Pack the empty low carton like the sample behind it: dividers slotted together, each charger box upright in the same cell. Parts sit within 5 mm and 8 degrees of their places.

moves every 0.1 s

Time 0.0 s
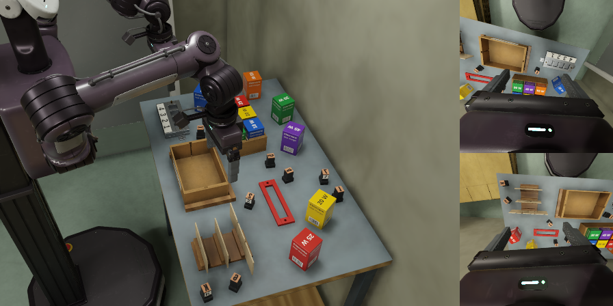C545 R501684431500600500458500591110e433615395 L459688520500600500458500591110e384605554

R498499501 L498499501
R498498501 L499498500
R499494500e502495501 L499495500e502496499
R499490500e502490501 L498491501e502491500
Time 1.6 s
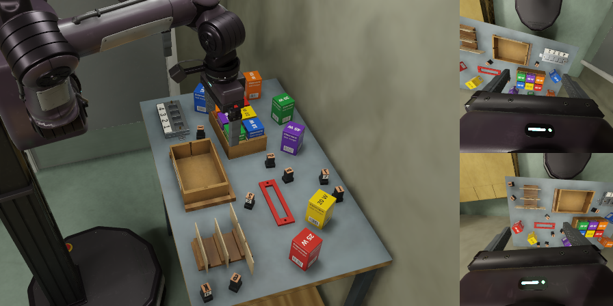C545 R501655431500600500458500591110e433588396 L459659519500600500458500591110e383578554

R498479501e502480501 L498480501e502481500
R498480501e502480501 L498480501e502480500
R498479501e502479501 L499479501e502480499
R498479500e502480501 L499480500e502480499
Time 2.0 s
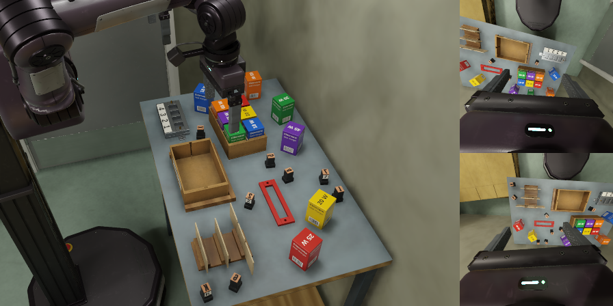C545 R501646431500600500458500591110e433579396 L459650520500600500458500591110e383569554

R498479500e502480501 L498479500e502480499
R498479500e502479502 L498479501e501480499
R498480501e502480501 L498480501e502480500
R498480501e502480501 L498481501e502481500
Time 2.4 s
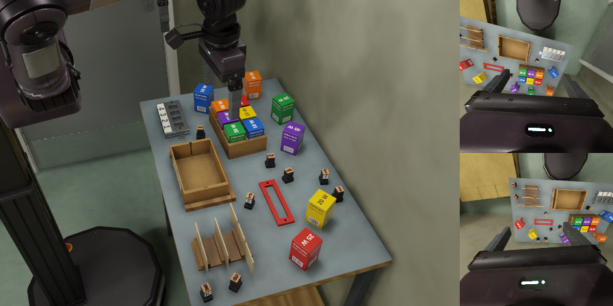C545 R501638431500600500458500591110e433570396 L459642520500600500458500591110e383560554

R499480501e502480501 L498481501e502481499
R499479501e502480502 L498480501e502480499
R498479500e502480501 L498479500e502480499
R498479500e502480501 L498478500e502480499
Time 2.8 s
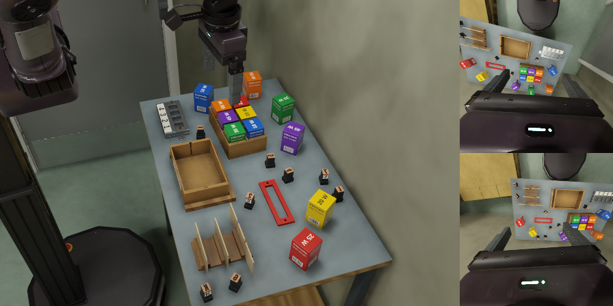C545 R501628431500600500458500591110e433561396 L459632520500600500458500591110e383551554

R498480501e502480501 L498480500e502480499
R498480501e502480501 L498480501e502480499
R498481501e503481500 L499482501e503481500
R498485501e504483498 L499485501e505482501
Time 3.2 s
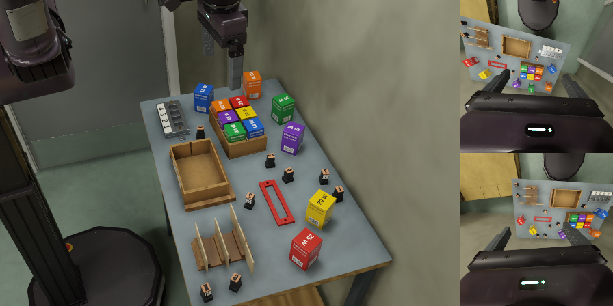C545 R501620431500600500458500591110e433552396 L459624520500600500458500591110e384542554

R498490500e503487499 L498490501e504487501
R499494500e502493501 L498495500e502494500
L498498500
hold
hold
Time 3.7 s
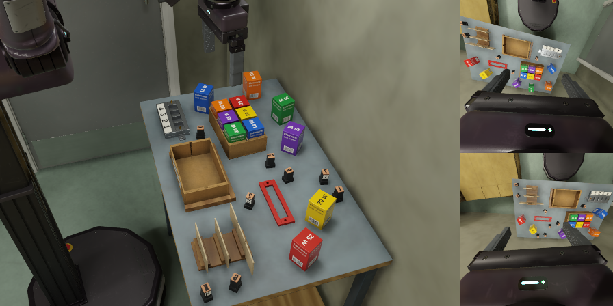C545 R501618431500600500458500591110e433549395 L459623519500600500458500591110e384539554

hold
B502497499
B508489494
B515477488
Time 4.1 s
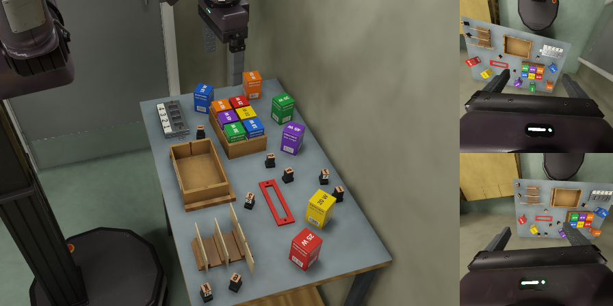C545 R502617429500600500460501591110e435549394 L461622518500600500459500591110e387539553

B522466483
B528457479
R505503493 B531453476
B532452475
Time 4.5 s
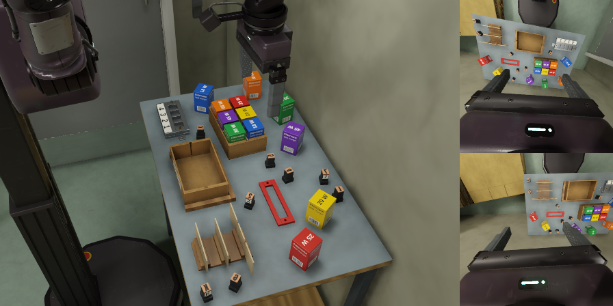C545 R520619406499600500466500594110e448549379 L485623498499600500466500594110e410539540

B530455477
B526460480
B520469485
B513480490
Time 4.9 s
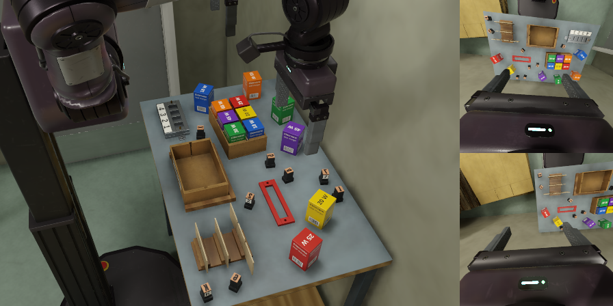C545 R532618387500600500471500596110e458549362 L502622480500600500471499596110e430539527

B505492495
hold
hold
hold
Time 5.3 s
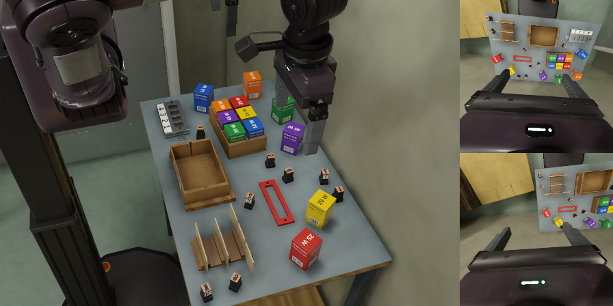C545 R531617388500600500471500596110e459549361 L501622481500600500471500596110e432539526

hold
hold
hold
hold
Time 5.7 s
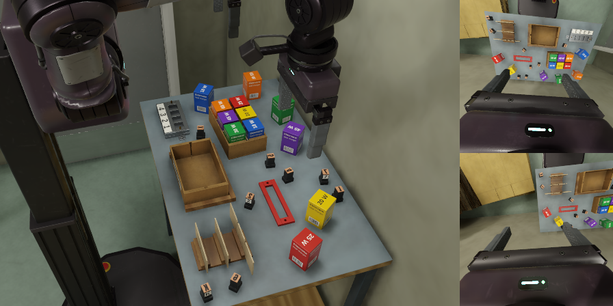C545 R532618386500600500472500596110e460549361 L503623480500600500472500596110e434539525

hold
hold
R497498502 L497499505500497500470
L499500507500492500500
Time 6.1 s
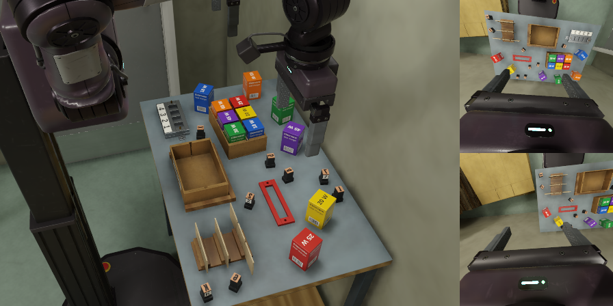C545 R532618387500600500472500596110e460549361 L502622481500600500470500595110e433539525

L502500514500482500500
L503500524500471500500e509508520
L503500533500461500500e515514532
L502500539500455500500e515517534
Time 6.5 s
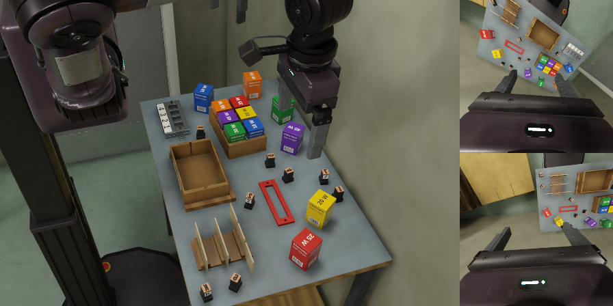C545 R532618386500600500472500596110e460549361 L504623490500600500433500574080e436542534

R497499503 L502499541500453500500
L501500540500452500500
L501503538500452500500
L502509538501453500500
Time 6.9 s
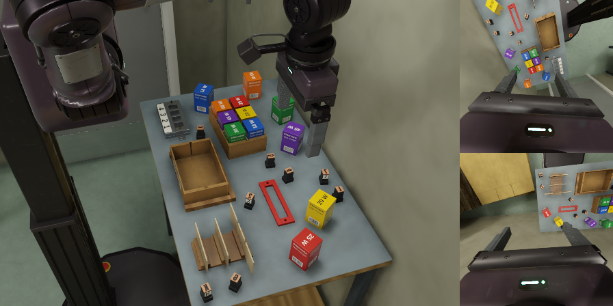C545 R532618387500600500472500596110e460549360 L505624510500600499400500501080e437548546

L504524539501452500500
L504539539500452500500
L504549540500452500500e508527528
L503552541500452500500e507528525
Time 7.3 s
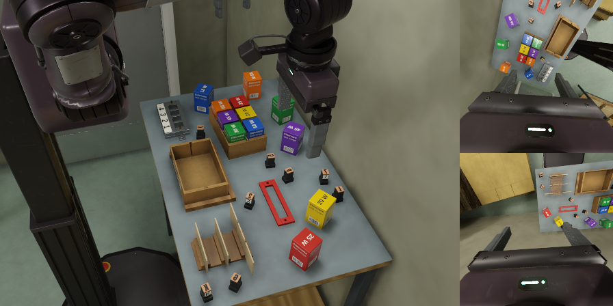C545 R532618387500600500472500596110e460549360 L508642527500600499425499433080e440558558

L502552539500453499500e507529524
L502552537501454499500
L502552531501460500500
L502552525500469500500
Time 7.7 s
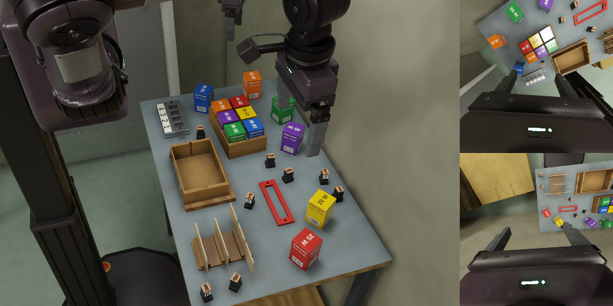C545 R532618387500600500472500596110e460549360 L509666543499600500481499402080e442571568

L501551515500481499500e511535514
L500547506500491499500e511538513
L499533502e509527507
L499518500
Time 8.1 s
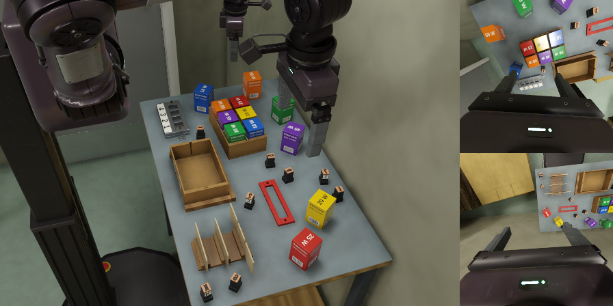C545 R532618387500600500472500596110e460549360 L510683546500600499494499400080e446585574

L498507499
hold
hold
hold
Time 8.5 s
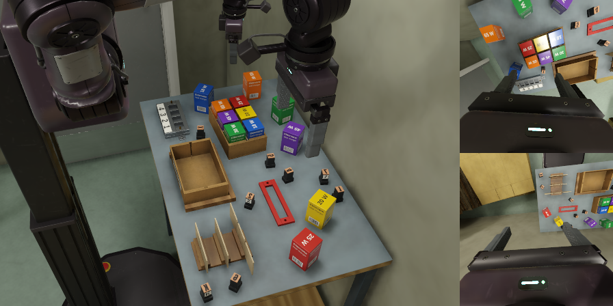C545 R532618387500600500472500596110e460549360 L509685546500600499494499400080e446586574

hold
hold
hold
hold
hold
